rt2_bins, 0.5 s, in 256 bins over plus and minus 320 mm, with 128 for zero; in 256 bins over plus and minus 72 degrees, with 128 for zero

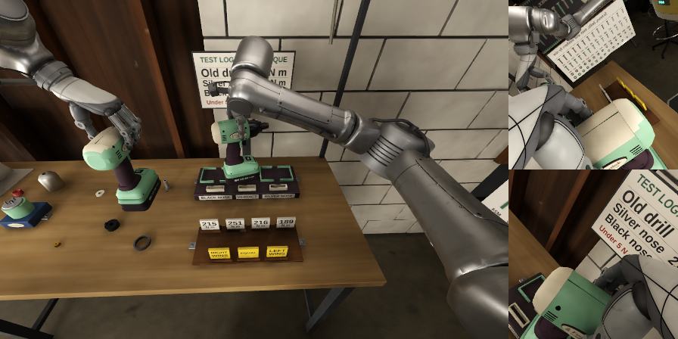R 685 30 1227, -1 -1 -100, 96 27 -1, 53, tips 13 18 134, 25 86 135, 6 87 135, -11 87 131. L 565 322 1268, -1 0 -100, 2 100 0, 55, tips 13 -14 134, 25 -85 136, 6 -86 136, -11 -86 131. Base. Camera 146 0 1535, 75 -3 -66, -4 -100 0

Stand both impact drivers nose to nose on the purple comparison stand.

0 151 164 117 128 128 103 161 128 128 128 128 128 128 128 128 128 128 128 128 129 133 125 128 128 204 157 128 128 128 128 128 128 128 128 128 128 128 128 128 128 128
